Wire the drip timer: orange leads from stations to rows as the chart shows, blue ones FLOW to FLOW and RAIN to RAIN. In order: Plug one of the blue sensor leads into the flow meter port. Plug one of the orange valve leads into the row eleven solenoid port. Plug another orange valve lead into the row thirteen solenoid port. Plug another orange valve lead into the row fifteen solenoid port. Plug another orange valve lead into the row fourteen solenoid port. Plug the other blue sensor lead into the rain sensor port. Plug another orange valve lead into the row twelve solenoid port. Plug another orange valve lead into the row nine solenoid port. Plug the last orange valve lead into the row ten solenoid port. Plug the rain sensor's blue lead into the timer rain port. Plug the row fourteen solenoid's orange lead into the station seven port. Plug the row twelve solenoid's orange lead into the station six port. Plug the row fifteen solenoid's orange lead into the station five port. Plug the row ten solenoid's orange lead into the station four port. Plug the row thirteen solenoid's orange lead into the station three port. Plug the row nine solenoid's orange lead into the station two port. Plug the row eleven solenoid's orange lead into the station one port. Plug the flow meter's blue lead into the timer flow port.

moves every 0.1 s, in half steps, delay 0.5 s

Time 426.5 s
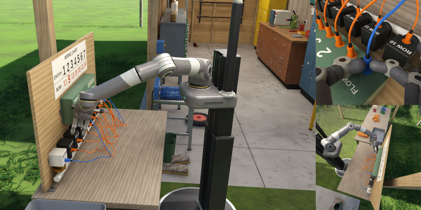C522 R397684647467566568496571429006t500483658i530595676m500512661r470594676e509601622

hold
hold
Rt500512493m500482489
R497500500t500500499m500499500
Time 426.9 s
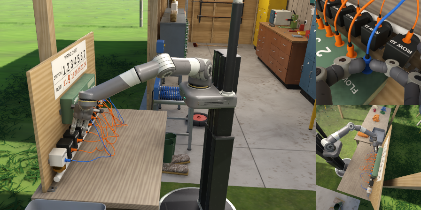C522 R397684647467566568496571429006t500483659i530595676m500512660r470594676e508602623

Rt500498500m500501500
Rt500497500m500503500
Rt500496500m500505500
R502500501500500503500i500502499m500505500r500502499
R504500501499498504500t500499500i500513493r500513493
R508500499500494506500i500520489r500517491
